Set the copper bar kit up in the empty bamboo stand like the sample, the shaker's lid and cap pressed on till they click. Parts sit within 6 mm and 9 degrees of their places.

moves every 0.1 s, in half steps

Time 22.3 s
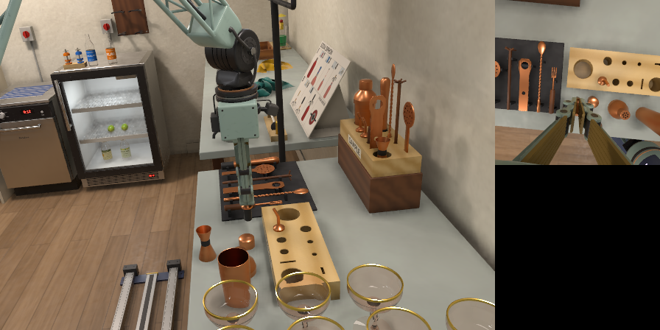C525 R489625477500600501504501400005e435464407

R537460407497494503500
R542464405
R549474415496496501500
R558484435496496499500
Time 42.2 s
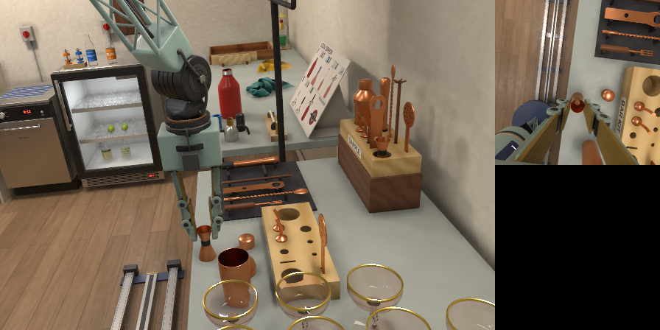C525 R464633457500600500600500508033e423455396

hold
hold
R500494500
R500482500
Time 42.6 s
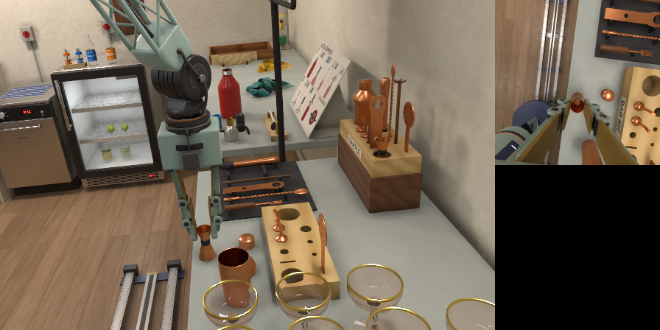C525 R464632457500600500600500508031e423455396

R506466496500502500500
R520446485500506500500
R537434470500514500500
R559430450500522500500
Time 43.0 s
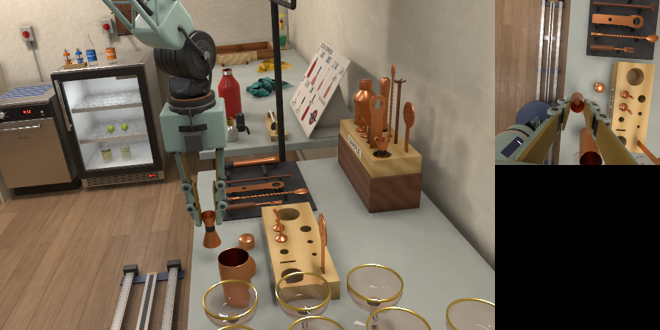C525 R470619452500600501600500500031e420451387

R578444437500528500500
R590464431498530499500
R597486429496530499500
R600496428494530498500
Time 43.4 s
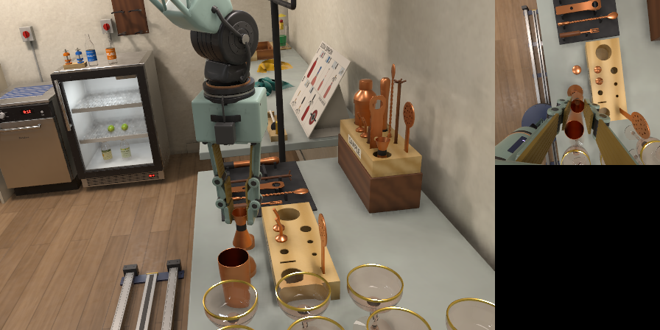C525 R490612437498600502598502479031e425449377

R597502429495530496500
R590508433495528496500
R575514445495522496500
R555524461497516497500
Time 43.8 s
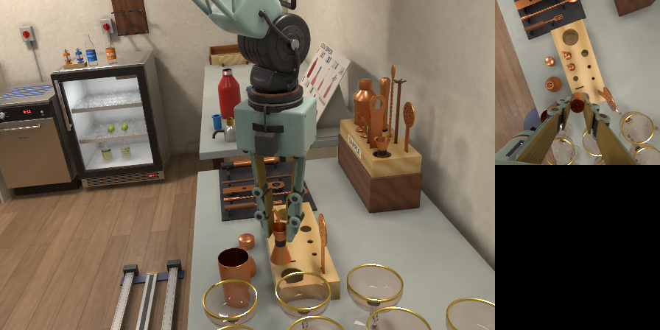C525 R507614424498600501592502461031e435451373

R533528477497510495500
R516526491
R503518499497502497500
R500510500
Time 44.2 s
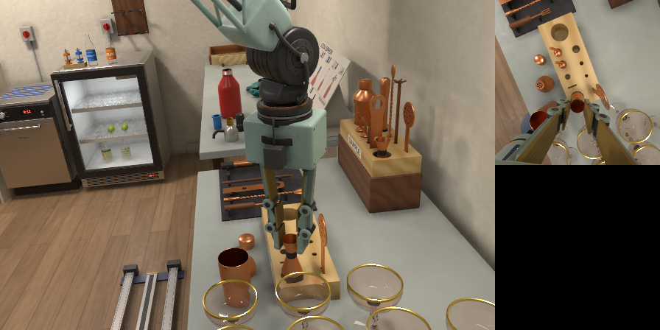C525 R510619423500600500591500458031e439453374

R500506500
hold
hold
hold
R500504500
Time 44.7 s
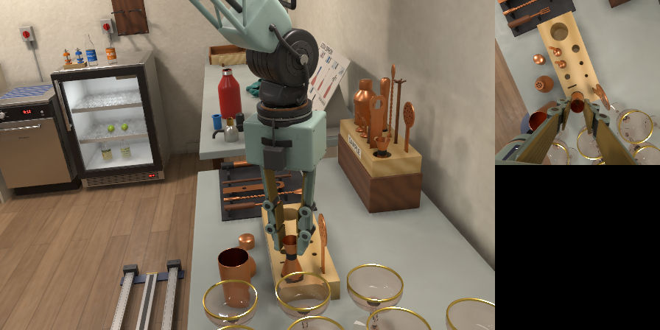C525 R510619422500600500591500458031e439454375

R500508500
R500514500
R500518500
R500524500
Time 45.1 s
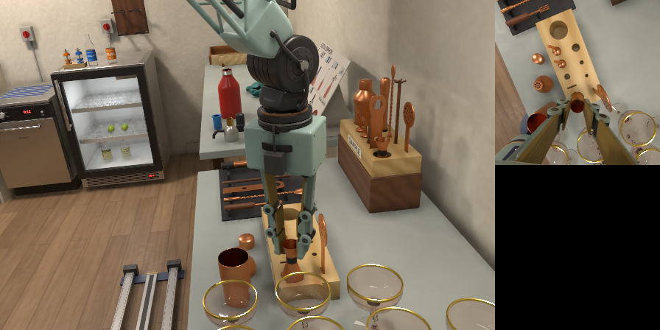C525 R510622422500600500591500458031e441454376

R500528500
R500530500
R500528500
R500520500
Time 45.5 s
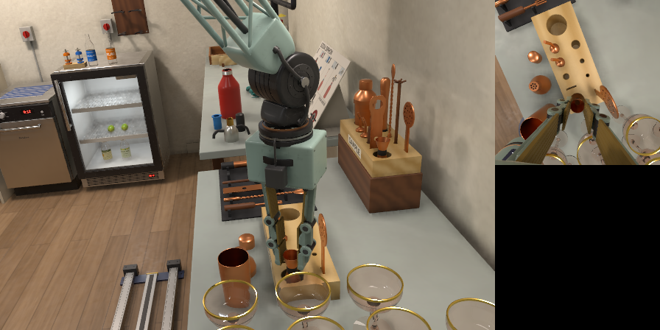C525 R510628422500600500591500458031e444457378

R500512500
R500504500
hold
hold
R500500500500500500512
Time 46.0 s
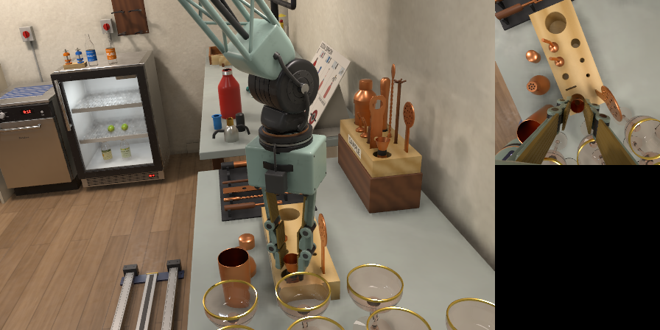C525 R510630422500600500591500458031e445457379

hold
hold
hold
hold
hold
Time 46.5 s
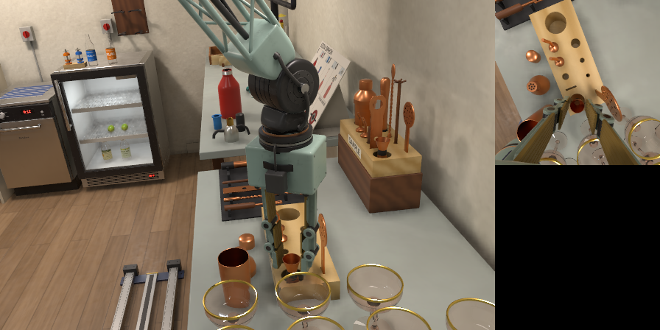C525 R510630422500600500591500458044e445457379

R500494500
R500480500
R500458500
R500440500
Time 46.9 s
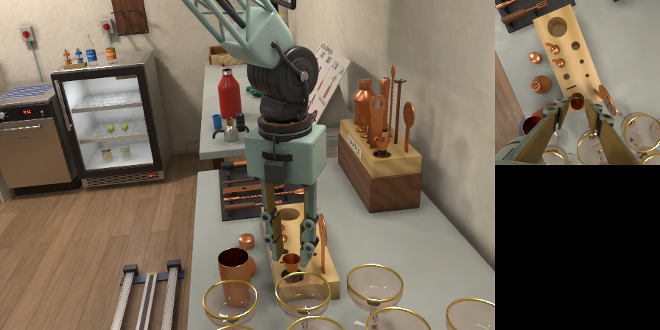C525 R510624422500600500591500458044e443456377

R499428502
R499426504497502501500
R497442522496506505500
R491468552493514508500
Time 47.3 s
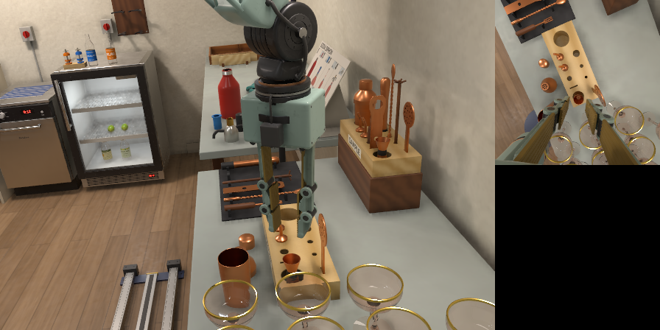C525 R510609426499600499589500455044e435451373

R487494584490522511500
R482510606489528515500
R480520616489530515500
R477524619489530515500
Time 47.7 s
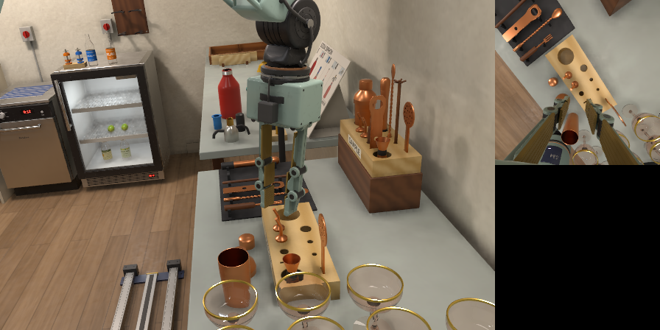C525 R506611448488599491578503437044e442459388

R475526618491530516500
R478530615491532516500
R478534615491532516500
R478536615492530516500
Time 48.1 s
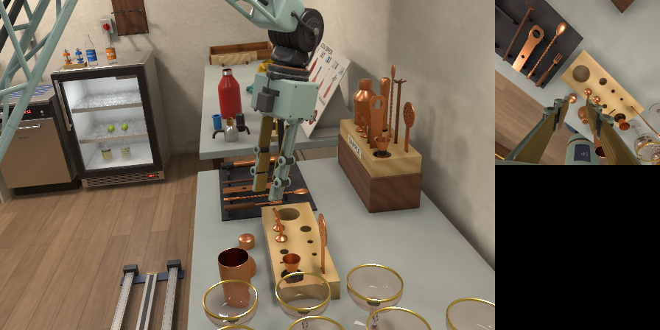C525 R501617473475596485561503421044e451473409

R477538614492530516500
R477540613492532516500
R475540612491532516500
R476540610491530514500
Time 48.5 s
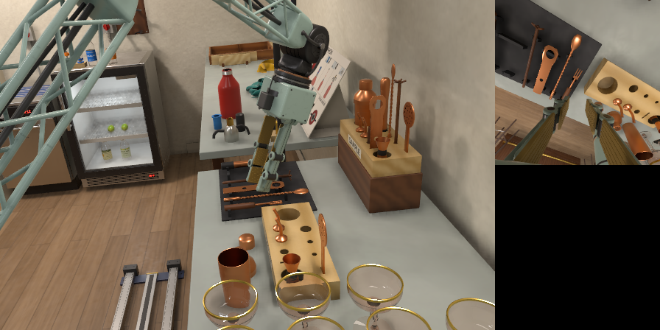C525 R496624497462591483541500409043e459492427

R475538612492530512500
R477534613492530512500
R480532609492528510500
R482530606491526508500
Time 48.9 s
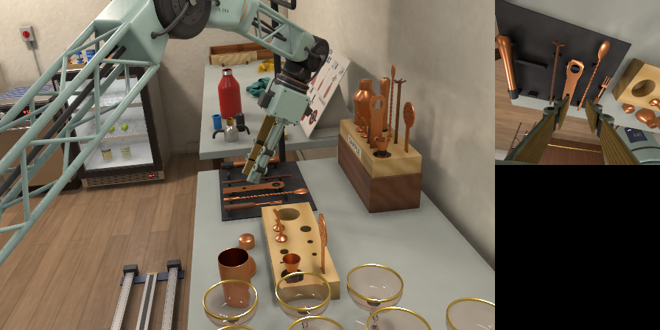C525 R492630520453587484522494403044e464513444

R485524594492522504500
R491520579493518502500
R492510554496514499500
R497508535498510499500
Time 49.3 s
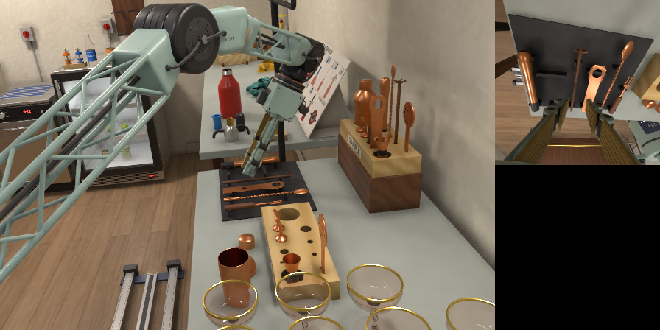C525 R490633535452586483511487401044e465530455

R499504516
R501504509502502501500
hold
hold
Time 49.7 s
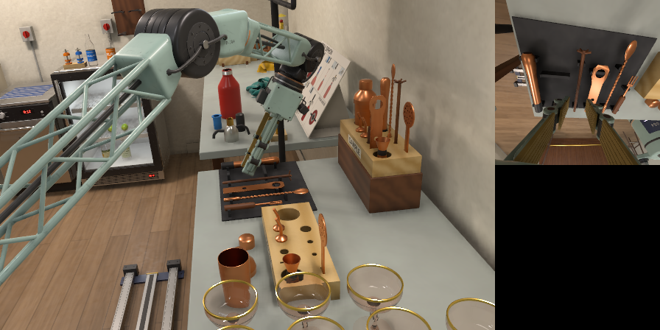C525 R490633536451586484510487401044e465533456

hold
R500512500500502500478
R500524500
R500536500
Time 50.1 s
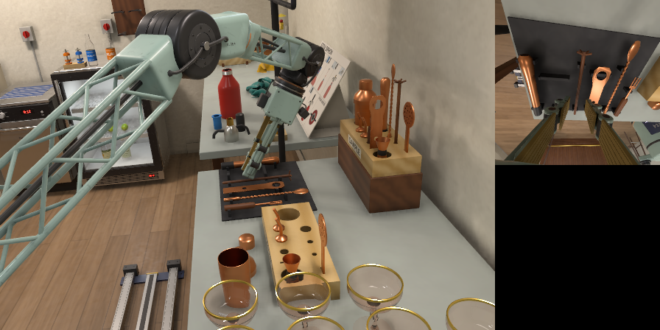C525 R490637536451586485509487401035e466533456

R501540498
R501534498503500499500
R500522500
hold
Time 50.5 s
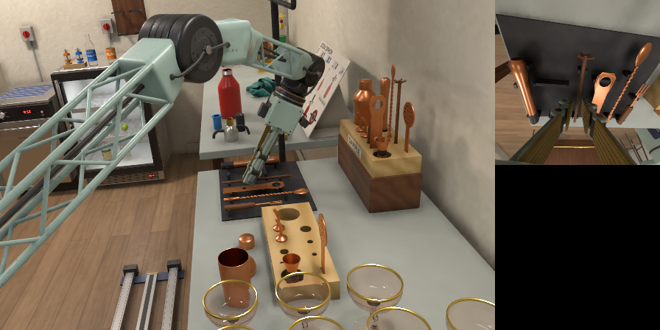C525 R490643536451586485509488401022e466535457

R502504501
hold
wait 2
R500500500500500500478
hold
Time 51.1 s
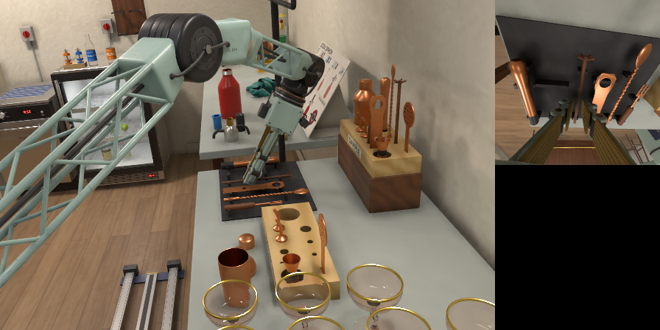C525 R490643536451586485509488401021e466535456

hold
hold
hold
hold
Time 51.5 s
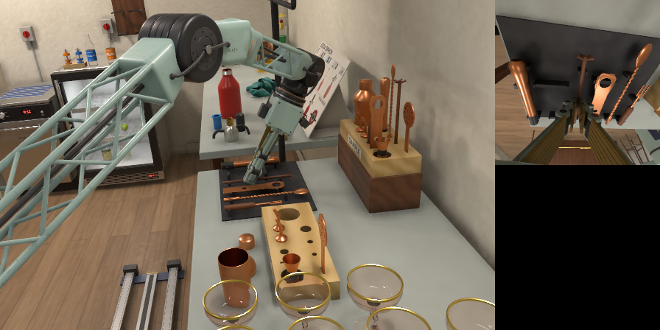C525 R490643536451586485509488401006e466535456

R500498500
R500486500
R500472500498500499500
R502456494494500498500
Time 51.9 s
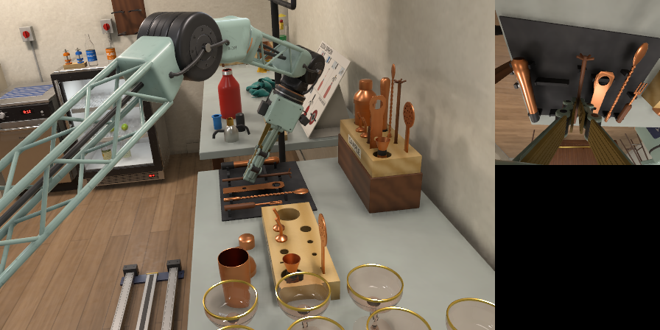C525 R490640536451586485509488401006e466534456

R504452482487502496500
R511466455473504485500
R519488430461508472500
R522490417461510458500
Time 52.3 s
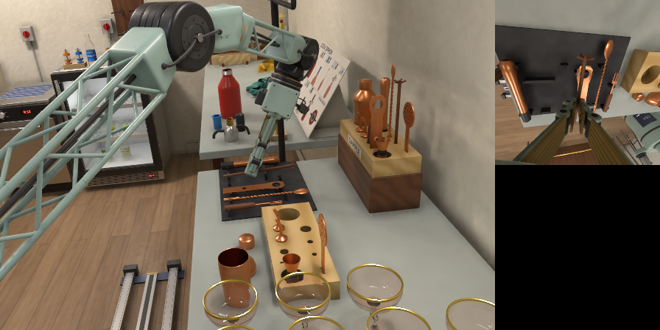C525 R492633527460587473502471404006e462529456

R525482411466510449500
R528468408473510442500
R533464408477510442500
R536460405479510444500
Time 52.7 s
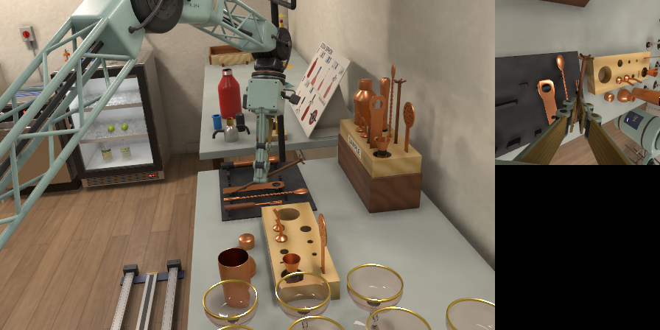C525 R498628508490590458479457412006e450508449

R540458404482512448500
R544458405485514449500
R547456404488516448500
R547458404491514446500
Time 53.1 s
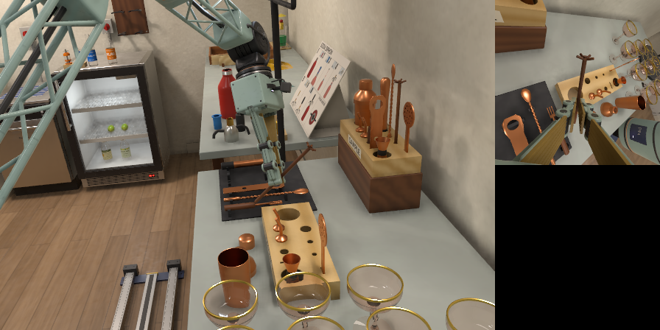C525 R508619487517585449453462420006e441492440

R546462401491514446500
R542466400492512449500
R536472398491512451500
R530476392491512453500
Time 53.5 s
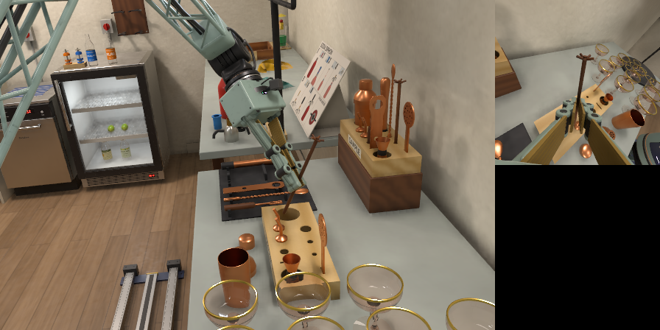C525 R517612465541571443434480427006e435481431

R523482392490512454500
R516490400490512461500
R511502415490510467500
R508522444492508478500
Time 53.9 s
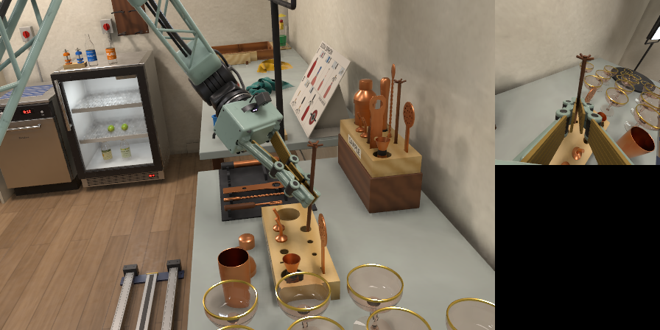C525 R521610444556554437426498433006e434477427

R504538474495504490500
R501536492497502497500
R501526498
R500514500
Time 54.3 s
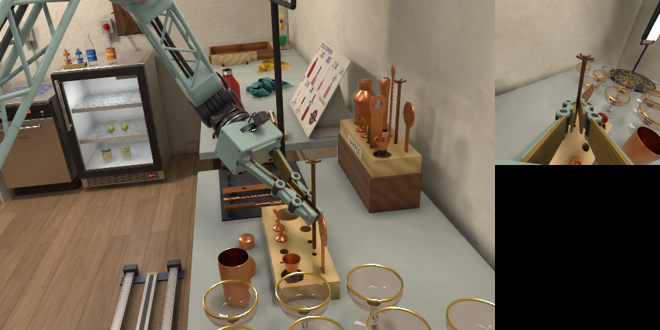C525 R521617440557550435425500434006e436482432

R500506500
hold
R500500500500500500500
R500500500
hold
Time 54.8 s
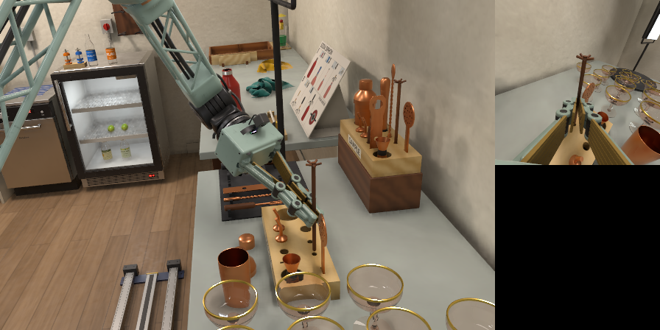C525 R521617440557550435425500434006e437482432

hold
R500504500
R498510499503502499500
R498516499
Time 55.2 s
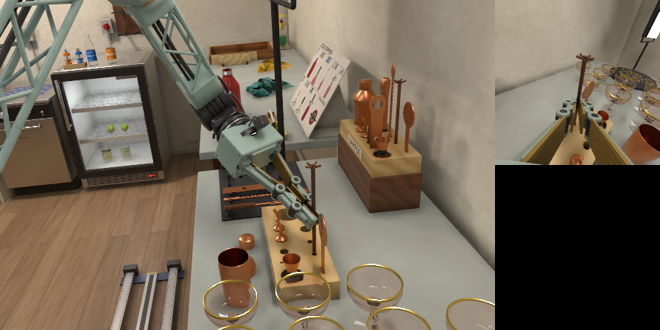C525 R521619440557550435424501435006e437483433

R500520500
R500524500
R500528500
R499530497504498499500
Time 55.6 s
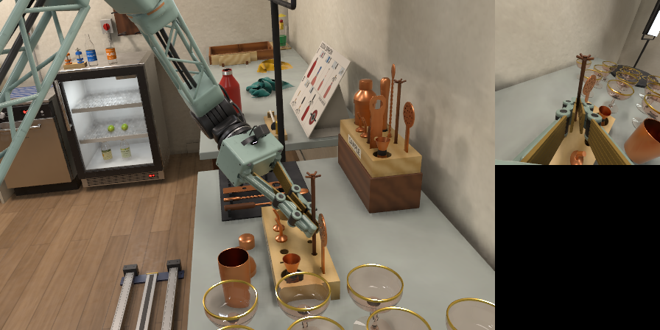C525 R521624440557550435424501435006e438486435

R499530496507498498500
R497522495506500500500
R499512497506500502500
R501504498504500501500
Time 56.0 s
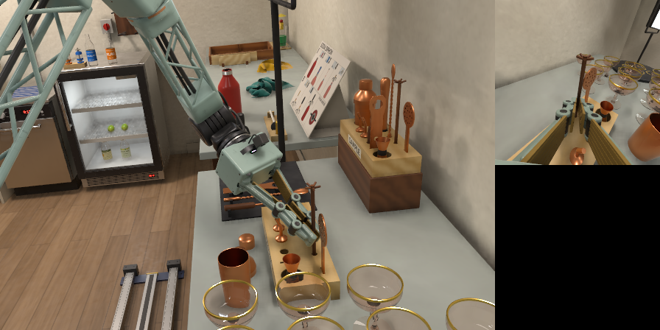C525 R521628439558552437425504434006e439487436

hold
hold
R500500500500502500516
hold
